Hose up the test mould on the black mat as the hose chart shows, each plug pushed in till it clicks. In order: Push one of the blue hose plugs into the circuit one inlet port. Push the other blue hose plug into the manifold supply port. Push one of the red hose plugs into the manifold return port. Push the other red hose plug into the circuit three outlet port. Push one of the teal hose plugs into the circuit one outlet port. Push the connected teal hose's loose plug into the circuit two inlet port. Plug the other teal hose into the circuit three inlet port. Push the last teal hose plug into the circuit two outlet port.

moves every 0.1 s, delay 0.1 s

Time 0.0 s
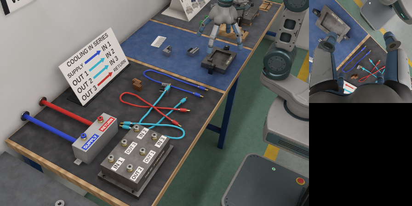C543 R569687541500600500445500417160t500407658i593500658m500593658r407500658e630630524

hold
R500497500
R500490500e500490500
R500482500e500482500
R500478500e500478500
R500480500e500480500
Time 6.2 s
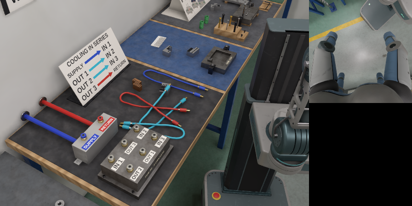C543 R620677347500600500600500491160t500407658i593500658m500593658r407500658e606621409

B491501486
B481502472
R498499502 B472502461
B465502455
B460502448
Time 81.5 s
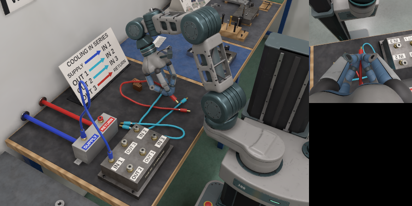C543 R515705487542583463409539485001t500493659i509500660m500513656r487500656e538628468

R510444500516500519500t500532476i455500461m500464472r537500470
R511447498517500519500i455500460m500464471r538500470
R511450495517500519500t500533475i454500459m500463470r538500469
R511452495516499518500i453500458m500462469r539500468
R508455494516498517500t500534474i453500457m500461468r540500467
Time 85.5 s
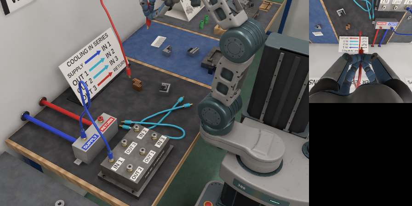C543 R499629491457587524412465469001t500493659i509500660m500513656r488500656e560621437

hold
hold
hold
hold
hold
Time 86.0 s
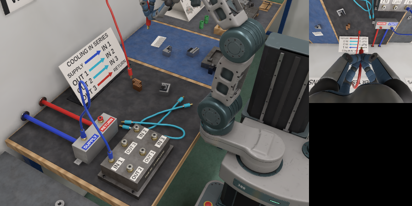C543 R499629491457587524412465469000t500493659i509500660m500513656r488500656e560621437

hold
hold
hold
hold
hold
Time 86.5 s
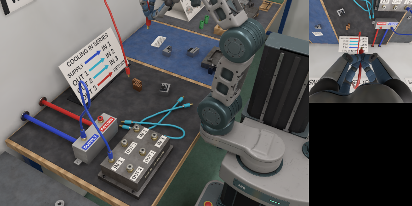C543 R499629491457587524412465469001t500493659i509500660m500513656r488500656e560621437

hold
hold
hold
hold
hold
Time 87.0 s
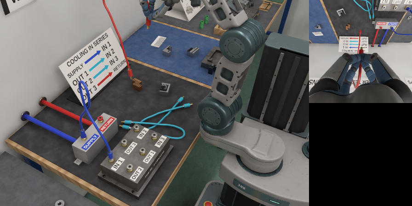C543 R499629491457587524412465469001t500493659i509500660m500513656r488500656e560621437

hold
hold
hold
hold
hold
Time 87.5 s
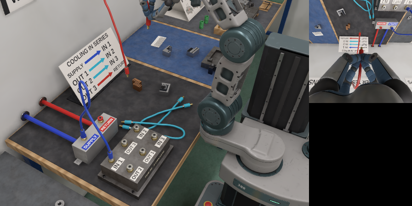C543 R499629491457587524412465469000t500493659i509500660m500513656r488500656e560621437

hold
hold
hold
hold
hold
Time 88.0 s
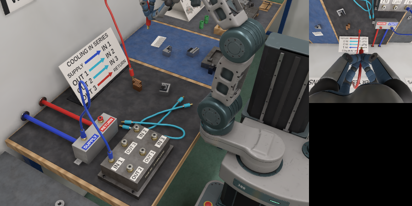C543 R499629491457587524412465469000t500493659i509500660m500513656r488500656e560621437

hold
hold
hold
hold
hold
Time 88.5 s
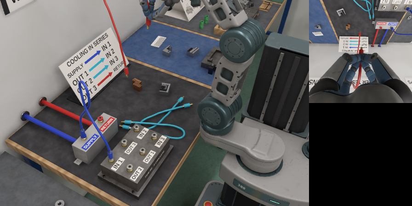C543 R499629491457587524412465469000t500493659i509500660m500513656r488500656e560621437

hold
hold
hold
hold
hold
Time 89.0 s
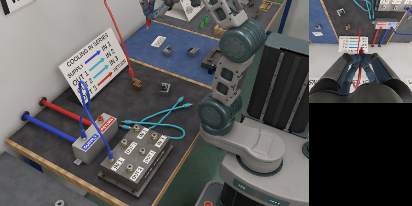C543 R499629491457587524412465469000t500493659i509500660m500513656r488500656e560621437

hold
R497501499501500501500
R494502498
R490505496502501500500
R485508495503501500500
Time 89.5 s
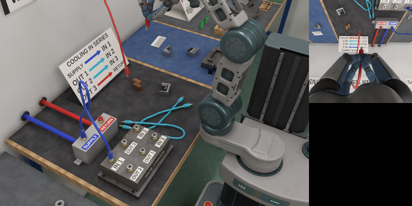C543 R498630491457587525412465469000t500493659i509500660m500513656r488500656e560621436

R480512493503502500500
R476514492502503500500
R473517489501504501500
R471520487501505501500
R470523485500506501500
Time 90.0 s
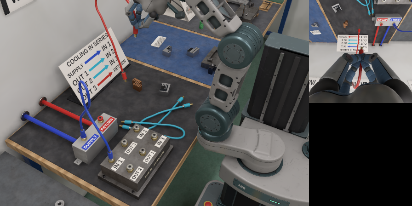C543 R487637487458586529410466472000t500493659i509500660m500513656r488500656e557621430

R468525483499508501500
R469527483499510501500
R471530483499510501500
R474533484499510502500
R478534485499511502500
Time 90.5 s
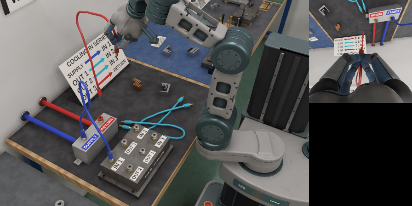C543 R470651479462586534407465486000t500493659i509500660m500513656r488500656e550621425

R482536486500511502500
R485538487501510502500
R490539490501509502500
R493539491502508502500
R494539491502507502500
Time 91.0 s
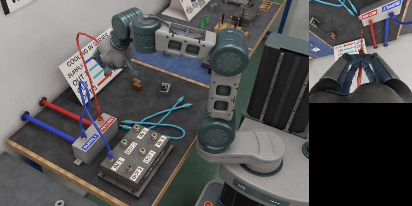C543 R461671473467585541408462504000t500493659i509500660m500513656r488500656e548621423

R495539491502505501500
R494537492
R492534491
R490531490500498500500
R489528489500496499500
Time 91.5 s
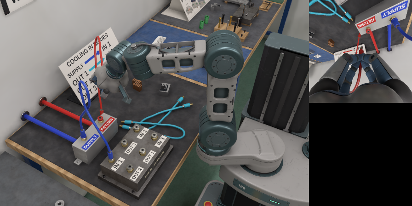C543 R458691468469583546409461510000t500493659i509500660m500513656r488500656e543621421

R488523489499494499500
R489519490498494500500
R492513493499495500500
R495507496499496500500
R498503497t500535472i452500454m500461466r541500464
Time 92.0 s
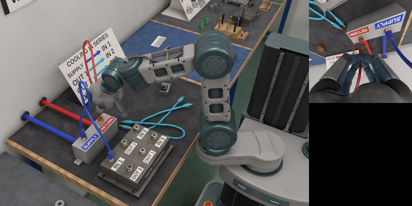C543 R452703463467584542408462503000t500493659i509500660m500513656r488500656e537622421

Rt500530478i457500464m500466474r535500473
R500500500t500525484i464500473m500473482r528500481
Rt500520488i470500480m500480488r522500487
hold
hold
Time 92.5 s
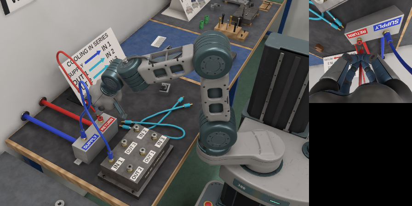C543 R451704463466585541408462501001t500493659i509500660m500513656r487500656e537622421

Rt500521487
hold
hold
hold
hold
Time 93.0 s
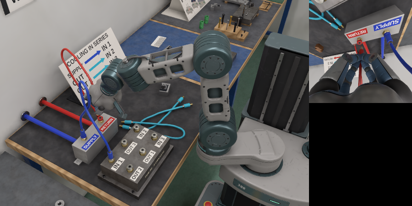C543 R451704463466585541408462502002t500493659i509500660m500513656r487500657e537622421

hold
hold
hold
Rr522500486
R500499500
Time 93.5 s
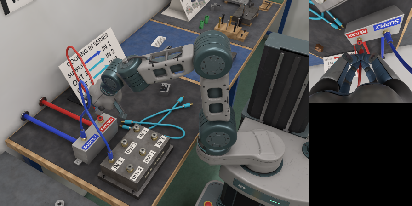C543 R451704463466585541408462502002t500493659i509500660m500513656r487500657e537622421

R500496501501501500500
R500492502501503499500
R500486504501505499500
R500481506501507499500
R501478508502508500500
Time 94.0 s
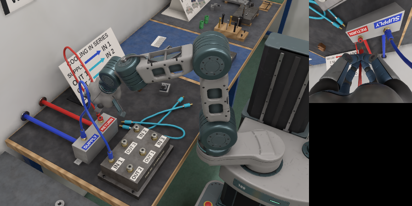C543 R451701464468585543407463505002t500493659i509500660m500513656r487500656e536622421

R501477509502508500500
R502478510501507501500t500523486i467500477m500477485r524500484
R502479511500506502500t500526483i463500472m500472481r529500480
R503482511500505503500t500529480i459500467m500468477r533500476
R503486511500504503500t500532477i455500462m500465472r537500471
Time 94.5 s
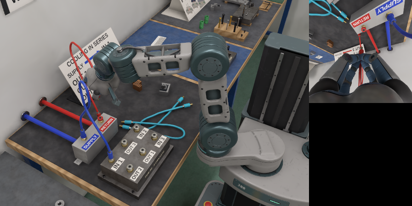C543 R452689469473584547409462516001t500493659i509500660m500513656r487500656e535622420

R503490509500503503500t500534473i452500456m500461467r540500466e505499506
R502493507500502504500t500537470i449500450m500458462r543500461
R501497503501501504500
R500501499502501504500
R499506495502501503500
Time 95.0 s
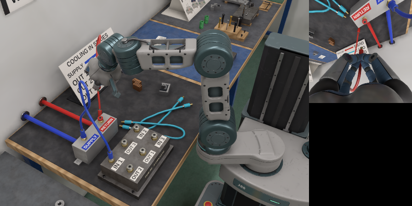C543 R453685473470582549413456521000t500493659i509500660m500513656r488500656e538622422

R498509493502500502500
R497512491503500501500
R497515488
R497518487501500499500
R497519488501501498500
